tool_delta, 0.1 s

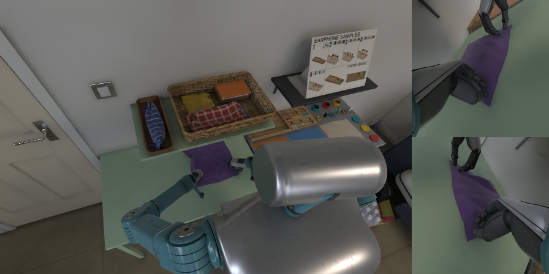R 232 1080 533, -2 100 2, -88 -3 48, 13, tips 14 34 124, 21 62 125, 4 62 126. L 18 1081 456, 1 100 3, -39 3 -92, 10, tips 14 -35 124, 21 -61 125, 4 -60 125. Base. Camera 1095, 5 81 58, 100 -6 0

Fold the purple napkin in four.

R506492502500500500503t502497500i500500500m500500500 L506509504499500500506t501507502i500501500m500501500 B500500500
